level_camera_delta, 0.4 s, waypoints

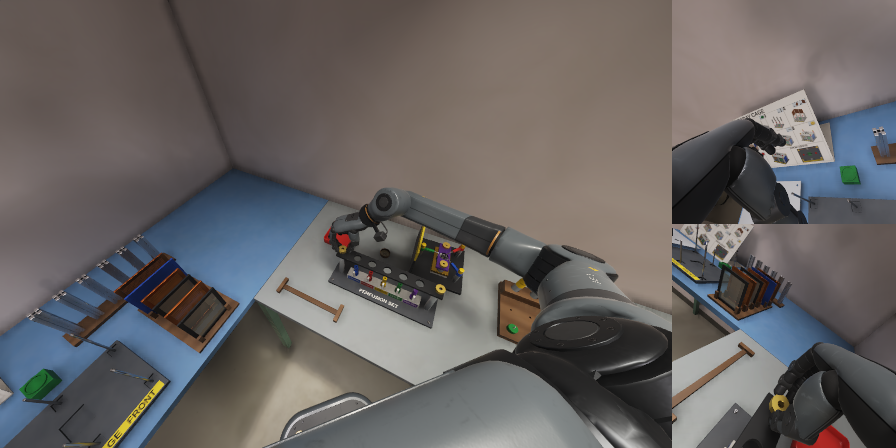R 19 571 421, -8 99 -10, -95 -4 31, 16, tips 16 26 124, 25 60 125, 6 58 124, -14 43 56. L -663 364 27, 0 100 0, 100 0 7, 96, tips 17 13 122, 29 -106 123, 6 -107 125, -18 -107 121. Base. Head -17 48. Camera 721, 0 74 67, 100 0 0

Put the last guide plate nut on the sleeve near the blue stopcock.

R500496500503466500503t500499500i500501500m500501500r500499500 L499500499500502501500
